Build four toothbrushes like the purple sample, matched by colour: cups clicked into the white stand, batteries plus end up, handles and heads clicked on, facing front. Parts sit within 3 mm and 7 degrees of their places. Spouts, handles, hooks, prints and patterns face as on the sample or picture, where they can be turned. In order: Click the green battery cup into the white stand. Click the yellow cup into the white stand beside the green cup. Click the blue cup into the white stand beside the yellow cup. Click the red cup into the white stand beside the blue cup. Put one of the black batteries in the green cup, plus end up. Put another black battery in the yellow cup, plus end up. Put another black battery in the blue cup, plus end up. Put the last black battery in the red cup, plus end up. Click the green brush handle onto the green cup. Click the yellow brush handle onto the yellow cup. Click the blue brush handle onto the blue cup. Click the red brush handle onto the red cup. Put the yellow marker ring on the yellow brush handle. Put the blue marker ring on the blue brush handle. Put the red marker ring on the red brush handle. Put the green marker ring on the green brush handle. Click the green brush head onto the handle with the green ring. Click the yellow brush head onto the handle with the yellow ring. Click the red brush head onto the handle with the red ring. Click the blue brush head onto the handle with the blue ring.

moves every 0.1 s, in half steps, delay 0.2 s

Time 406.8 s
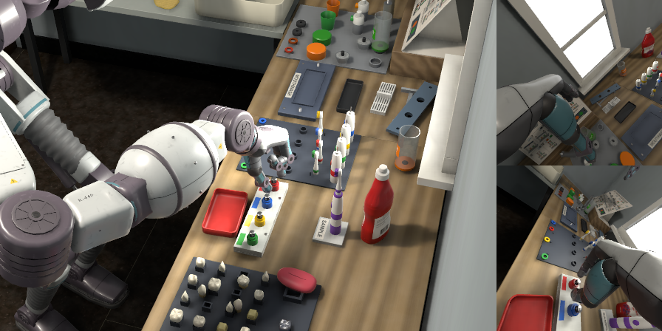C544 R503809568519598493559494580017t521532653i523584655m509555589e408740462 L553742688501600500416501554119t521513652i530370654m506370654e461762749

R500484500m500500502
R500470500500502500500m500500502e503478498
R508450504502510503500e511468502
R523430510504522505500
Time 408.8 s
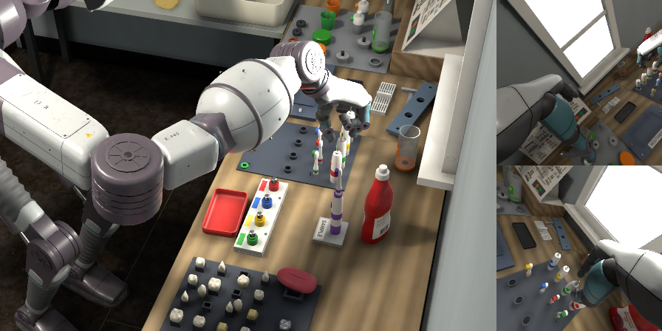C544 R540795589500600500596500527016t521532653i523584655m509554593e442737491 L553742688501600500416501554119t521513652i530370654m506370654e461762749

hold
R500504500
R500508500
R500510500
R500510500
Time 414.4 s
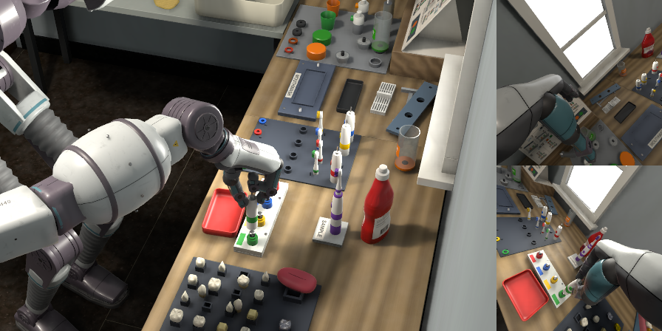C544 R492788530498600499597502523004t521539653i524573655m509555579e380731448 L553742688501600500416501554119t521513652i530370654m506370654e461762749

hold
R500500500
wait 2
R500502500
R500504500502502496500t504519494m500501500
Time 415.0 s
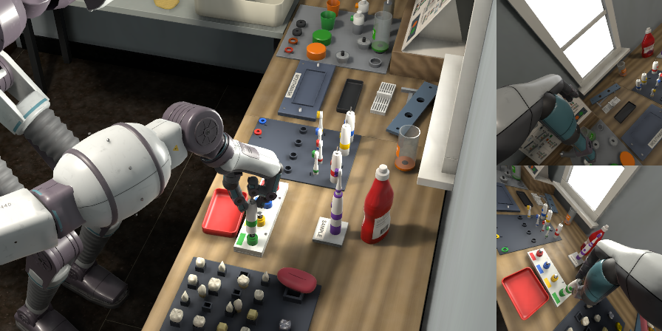C544 R492788530498600498597503523004t521539653i524573655m509555579e381731449 L553742688501600500416501554119t521513652i530370654m506370654e461762749

R500506500
R500508500
R500510500
R500510500
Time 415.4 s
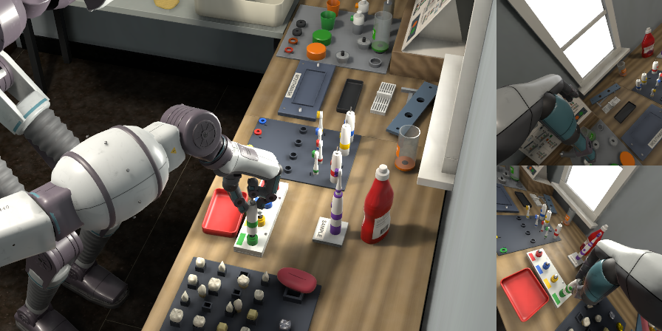C544 R492789530500600499598501522005t522539653i524573655m509556579e380732448 L553742687501600500416501554119t521513652i530370654m506370654e461762749

R500510500
R500510500
R498510501
R500508500
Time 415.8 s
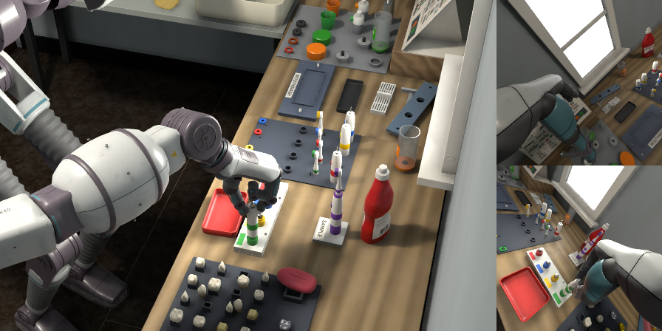C544 R492792530499600499598501522005t522539653i524573655m509556579e379734449 L553742688501600500416501554119t521513652i530370654m506370654e461762749

R500506500
R500504500
hold
hold
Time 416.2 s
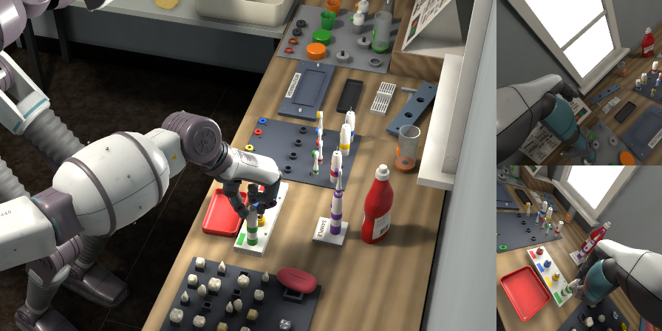C544 R492793530499600499598501522005t522539653i524573655m509556579e379734449 L553742688501600500416501554119t521513652i530370654m506370654e461762749

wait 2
R500504500
R500508500
R500510500e500498500
R500514500500498500500
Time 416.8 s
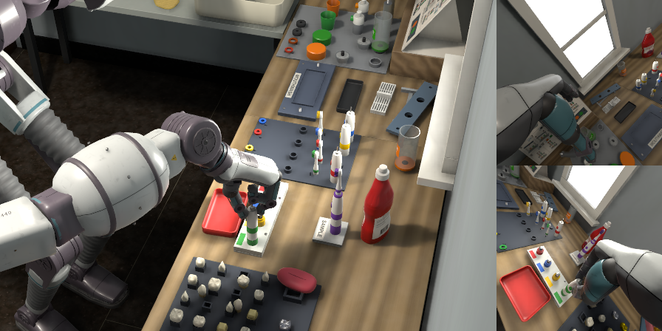C544 R492794530500600499598500522005t522539652i524573655m509556579e379735449 L553742688501600500416501554119t521513652i530370654m506370654e461762749

R500518500
R499520498
hold
R500518500
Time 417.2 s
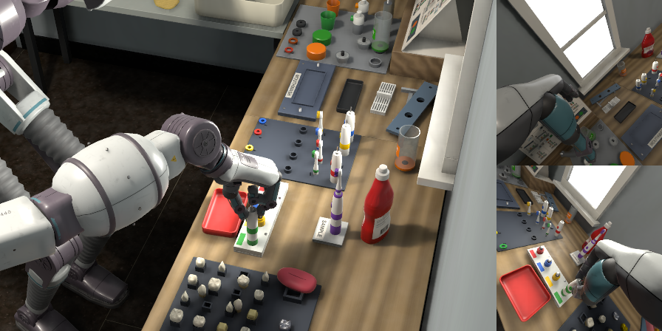C544 R492794530500600499597500523005t522539652i524573655m509556579e379734449 L552742688501600500416501554119t521513652i530370654m506370654e461762749

R500516500
R500512500t501518495
hold
hold
R500512500
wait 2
R502502499
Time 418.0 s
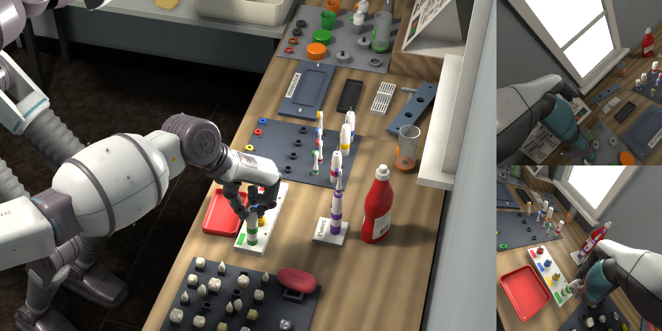C544 R492794530500600499597500523005t521539652i524573655m509556579e379734449 L552742688501600500416501554119t521513652i530370654m506370654e461762749

hold
hold
R500502500
R500500500
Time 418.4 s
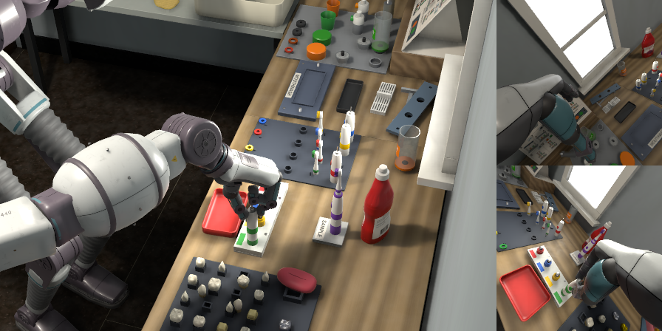C544 R492794530500600499597501523005t521539653i524573655m509556579e379734449 L553742688501600500416501554119t521513652i530370654m506370654e461762749

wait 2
Rt503519494i503482493
hold
R500504500t501510498i501491497
R500510500t499500500i500500501
R500512500t500499500i500501500
hold
Rt500499500i500501500
Ri500501500
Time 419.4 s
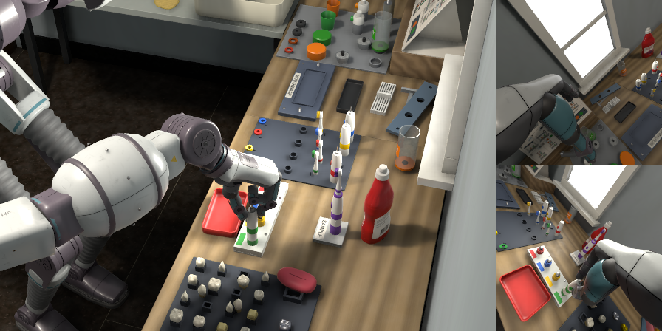C544 R492794530500600499597500523008t521537653i524574655m509556579e379735449 L553742688501600500416501554119t521513652i530370654m506370654e461762749

Rt500495500i499506500m500500501
Rt501493500i499510499m500501504
Rm500499508
Rt500498500i499504500m500496507
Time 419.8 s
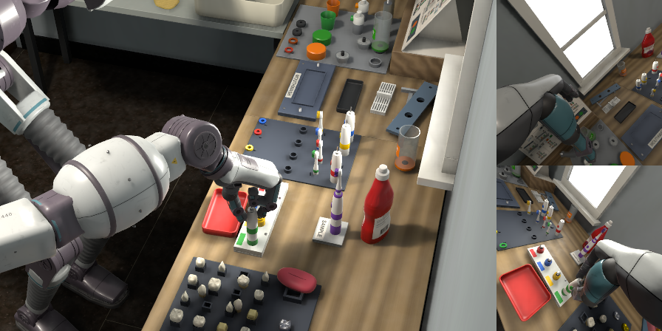C544 R492795530500600499597501523015t521533653i523579655m509556580e379735449 L553742688501600500416501554119t521513652i530370654m506370654e461762749

R500496500t500502500m499498509
R500488500m500499505
R500478500m500500503
R500468500m500501502
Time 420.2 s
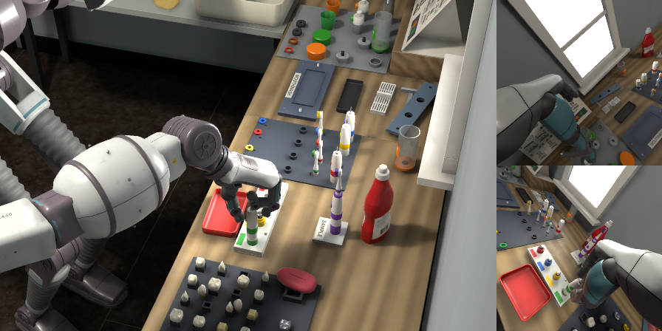C544 R492794530500600499597501523016t522532653i523584655m509553591e379735449 L553742688501600500416501554119t521513652i530370654m506370654e461762749

R500450500
R501426502e506458498
R508410511500498500500e514452499
R521402524e536448508
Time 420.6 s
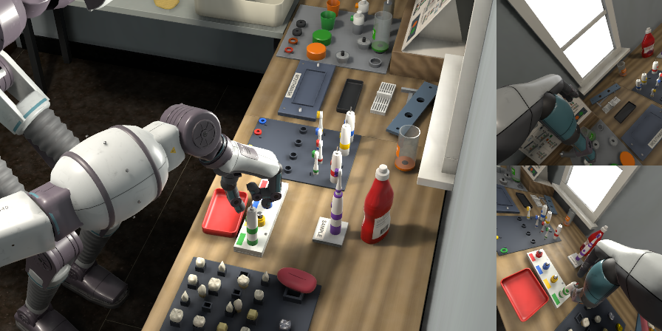C544 R492784530500600499597500523016t522532653i523584655m509554592e379730448 L553742687501600500416501554119t521513652i530370654m506370654e461762749

R535420546m500500501e560458517
R550446567e584470529
R561480582501498502500e601486542
R565504586e599500546
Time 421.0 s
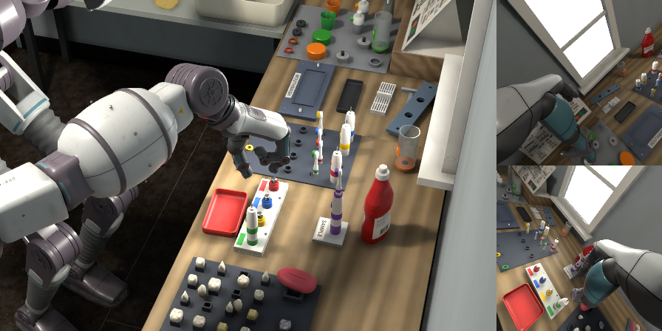C544 R498768539500600500597500523016t522532653i523584655m509554593e391721452 L553742688501600500416501554119t521513652i530370654m506370654e461762749

R564520589e600508553
R564522589500498497500e595512556
R563526588e590516560
R563526588e584516562
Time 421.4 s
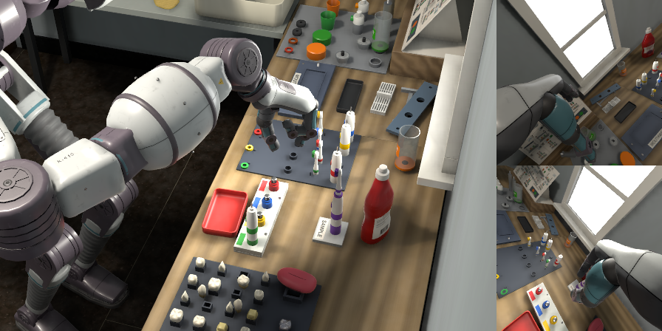C544 R512770557499600500597501525016t522532653i523584655m509554593e412722462 L553742687501600500416500554119t521513652i530370654m506370654e461762749

R563528588e583516568
R563528588499498498500e581516572
R565528586e575518574
R565528586e570520577
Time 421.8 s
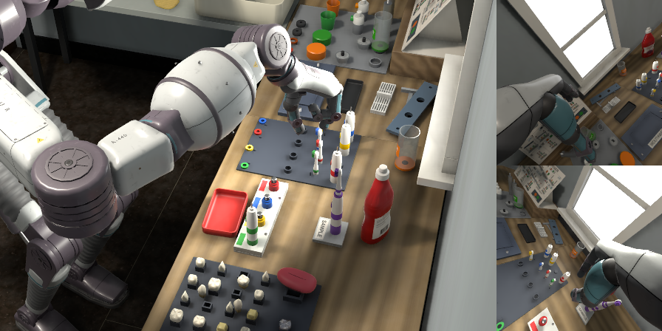C544 R527776577499600499597501526016t522532653i523584655m509554593e430724476 L553742688501600500416500554119t521513652i530370654m506370654e461762749

R561536584e565520576
R557546580500498497500e556528575
R549556566e542532563
R535560546e528534547
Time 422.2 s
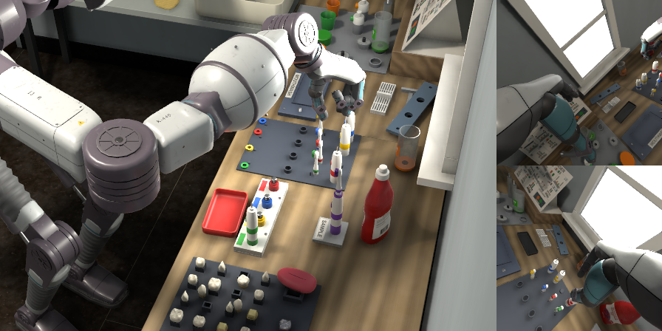C544 R539784594499600499596501527016t522532653i523584655m509554593e444728493 L553742688501600500416501554119t521513652i530370654m506370654e461762749

R519558526
R507546510
R503528500
R500514500
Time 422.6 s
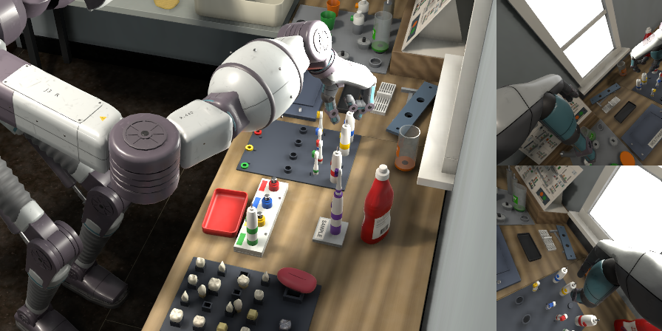C544 R543793599499600499596501527016t522532653i523584655m509554593e448735500 L553742688501600500416501554119t521513652i530370654m506370654e461762749

hold
hold
hold
hold
R500502500
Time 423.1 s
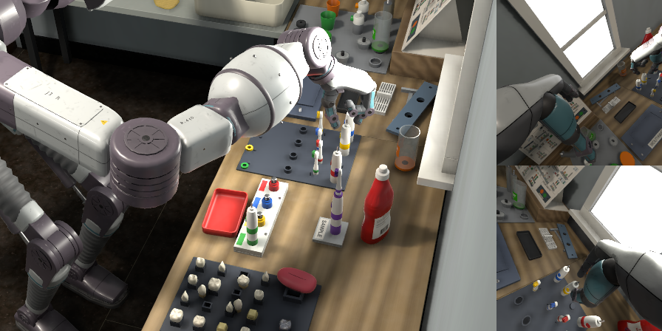C544 R543795599500600500596500527016t522532653i523584655m509554593e448736500 L553742688501600500416501554119t521513652i530370654m506370654e461762749

R500506500500498500500
R498510501
R500510500
R500510500
R500510500
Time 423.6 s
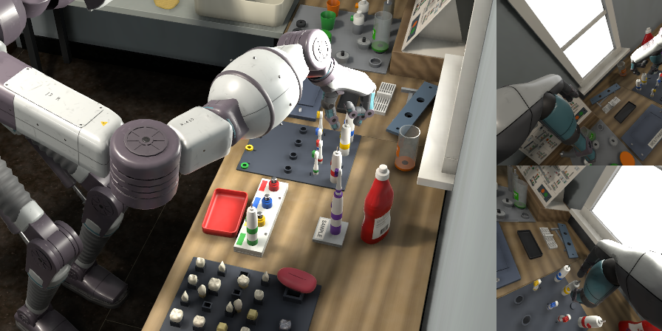C544 R543797600500600500596500528016t522532653i523584655m509554593e448737500 L553742688501600500416501554119t521513652i530370654m506370654e461762749

R498510501
R500508500
R500508500
R500508500
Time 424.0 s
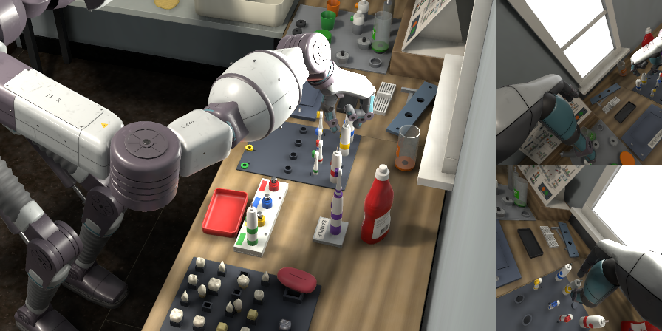C544 R543798600500600500596500528016t522532653i523584655m509554593e447738500 L553742688501600500416501554119t521513652i530370654m506370654e461762749

R500508500
hold
hold
hold
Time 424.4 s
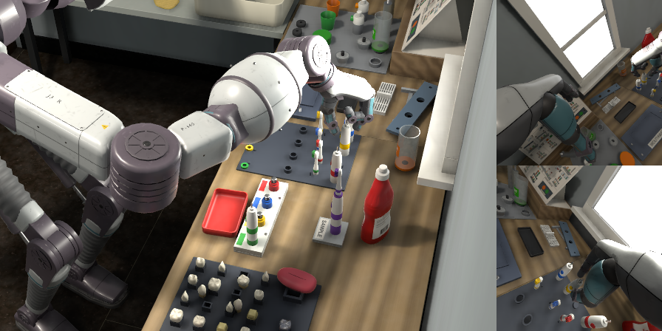C544 R543800600500600500596500528016t522532653i523584655m509554593e447739500 L553742688501600500416501554119t521513652i530370654m506370654e461762749

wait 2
Rt500502500i501497500
R500500497t500504500i501496500
Ri501496500
Rt500503500i500496500
Rt500503500i500496500
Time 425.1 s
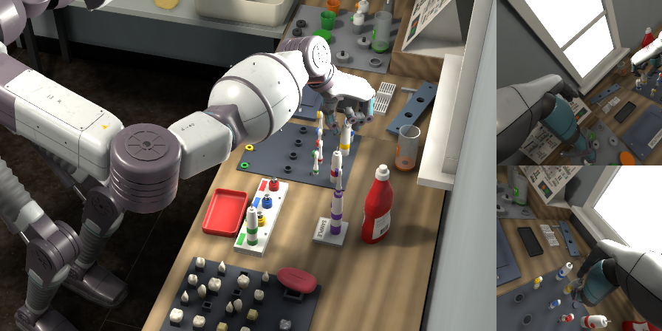C544 R543800599500600500596500528011t522536653i524580655m509554593e447739500 L553742688501600500416501554119t521513652i530370654m506370654e461762749

Rt500503500i500496500
Rt499503500i500496500
Rt499503500i500495500
Rt500502499i500497499
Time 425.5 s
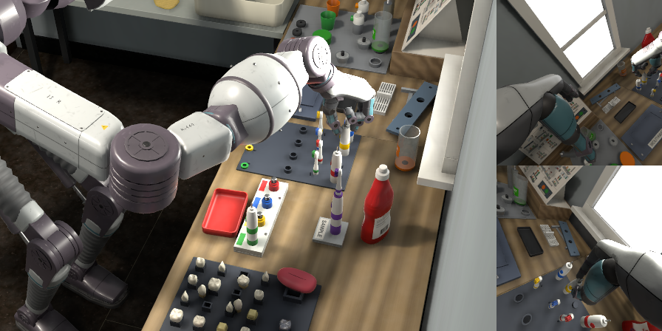C544 R543800599500600500596500528006t521538653i524576655m509554593e447739500 L553742688501600500416501554119t521513652i530370654m506370654e461762749

Rt501509498i501490497m500500497
Rt502517495i503484494m500499496
Rt502519494i503483493
Rt502520494i503482493m500500496
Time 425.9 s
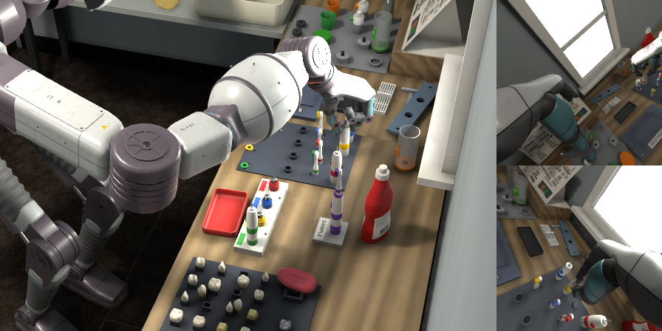C544 R543800599500600500596500528004t521539653i524574655m509554591e447739500 L553742688501600500416501554119t521513652i530370654m506370654e461762749

Ri503482494m500500496
Rt503519494m500500496
Rm500500496
hold
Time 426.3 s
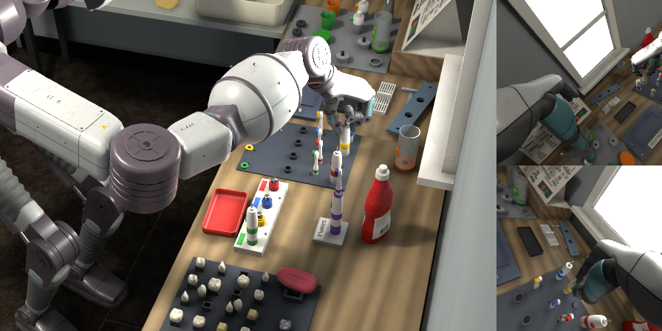C544 R543800599500600500596500528003t521540653i524574655m509554585e447739500 L553742688501600500416501554119t521513652i530370654m506370654e461762749

R500492500m500500496
R500476500e502480496
R498454497m500501497e501466492
R493430490500502500500e496458485
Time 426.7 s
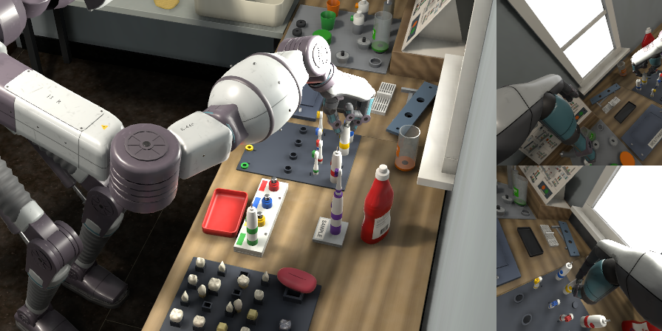C544 R543798599500600500596500528003t521540653i524574655m509554582e447738500 L553742687501600500416501554119t521513652i530370654m506370654e461762749

R479420476e486456471
R462424453501502502500m500501498e470458450
R445448434500502503500e455470434
R437470422500502503500e444480425
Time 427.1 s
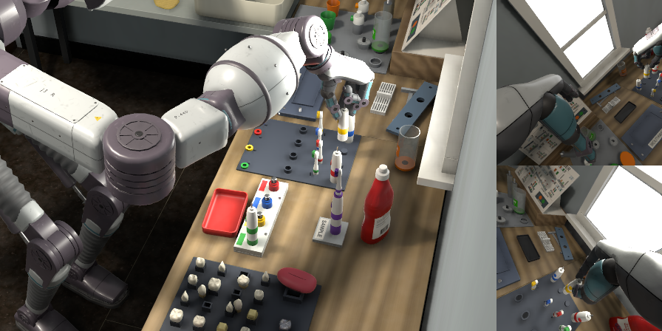C544 R537782593500600500596500527004t521540653i524574655m509555579e444729494 L553742688501600500416501554119t521513652i530370654m506370654e461762749

R432490416500502503500e434492422
R431498414500502503500e427498422
R429502416500504503500e425500426
R429504416e419500428
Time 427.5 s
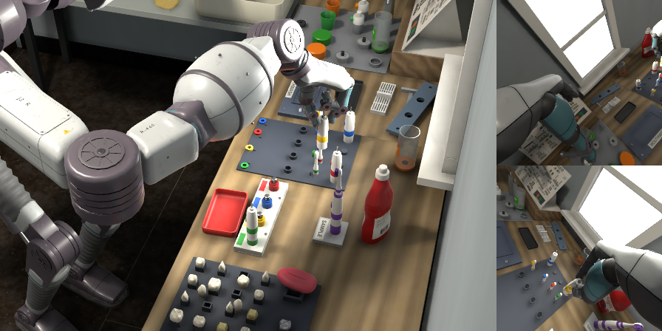C544 R523779576499600499597501525004t521540653i524574655m509556578e431727478 L553742688501600500416501554119t521513652i530370654m506370654e461762749

R429506416500502503500e413502430
R431506414500502503500t504519494e412498436
R429508416e411496442
R430510417500502503500e405500444
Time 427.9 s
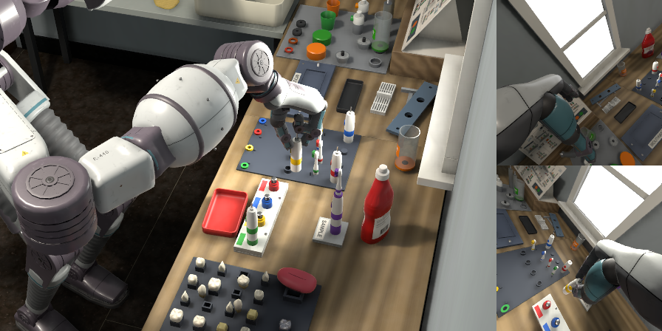C544 R509780558499600499597501523004t521540653i524574655m509556578e413727464 L553742688501600500416501554119t521513652i530370654m506370654e461762749

R439516426500502503500e414506455
R450526440500502503500e430508467
R466532458500502503500
R483532480
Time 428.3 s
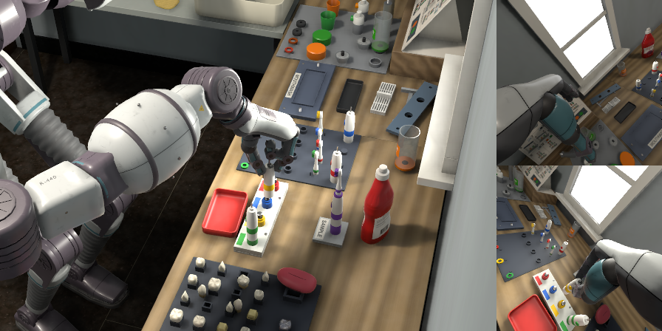C544 R498783545498600499597502522004t522540653i524574655m509556578e396728454 L553742687501600500416501554119t521513652i530370654m506370654e461762749

R495524494
R499512498
hold
hold
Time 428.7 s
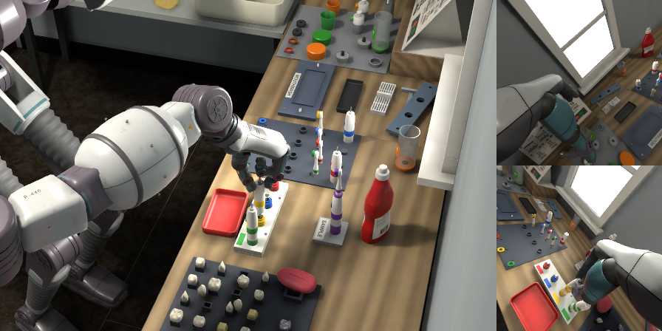C544 R496788543498600499598503522004t522540653i524574655m509556578e392730452 L553742688501600500416501554119t521513652i530370654m506370654e461762749

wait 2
R500502500
R499506498500498497500
R499508498
R499508498
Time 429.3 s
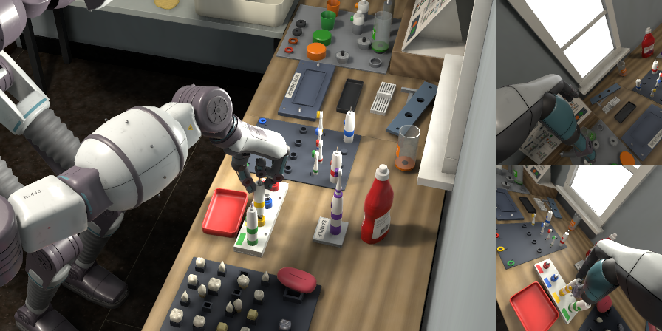C544 R496789542498600499598502522004t522540653i524574655m509556578e392731452 L553742688501600500416501554119t521513652i530370654m506370654e461762749

R500508500
R500510500
R500510500
R500510500
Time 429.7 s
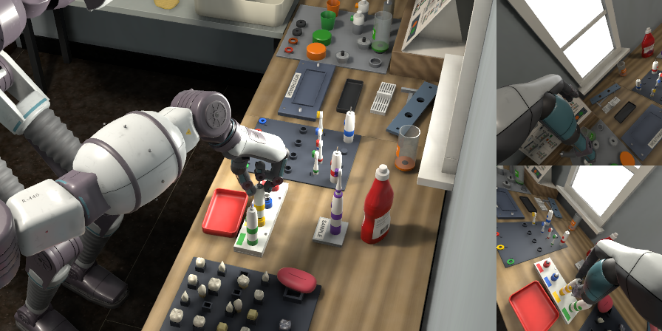C544 R495791542499600499597501522004t522540653i524574655m509556578e391732452 L553742688501600500416501554119t521513652i530370654m506370654e461762749

R500508500t505519494
R500508500
R500506500
hold
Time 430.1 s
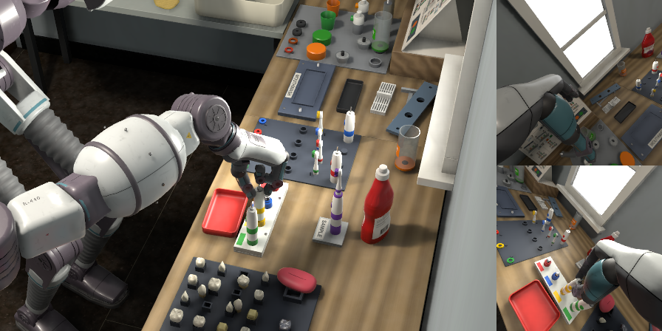C544 R495793542499600499597501522004t523540653i524574655m509556578e391733452 L553742688501600500416501554119t521513652i530370654m506370654e461762749

R500502500
hold
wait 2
R500500500500496500500
R501500502500492500500
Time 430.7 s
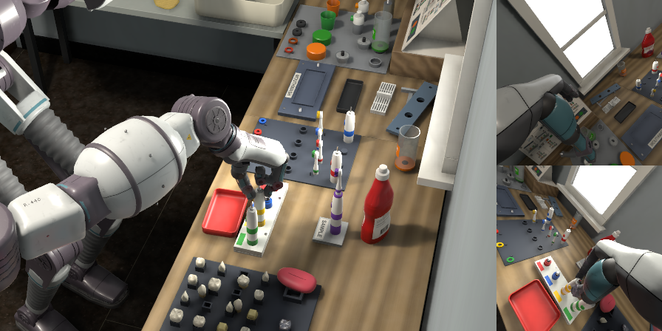C544 R495793542499600499597501522004t524540653i524574655m509556578e391734452 L553742688501600500416501554119t521513652i530370654m506370654e461762749

R503500500500488500500
R503502500500488500500t502519494
R502506499
R499512498
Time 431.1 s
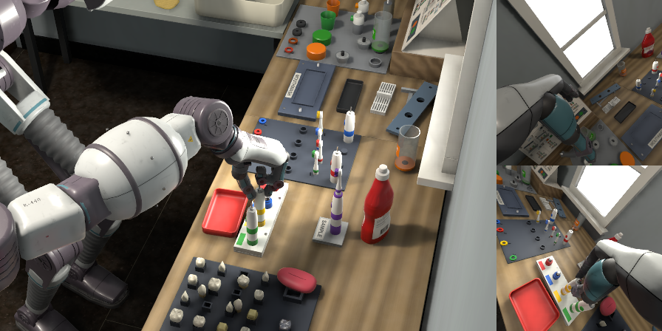C544 R496793542499600499596501529004t524540653i524574655m509556578e391733452 L553742688501600500416501554119t521513652i530370654m506370654e461762749

R498518501501500502500
R498522501e501504502
R500522500
Rt500518494
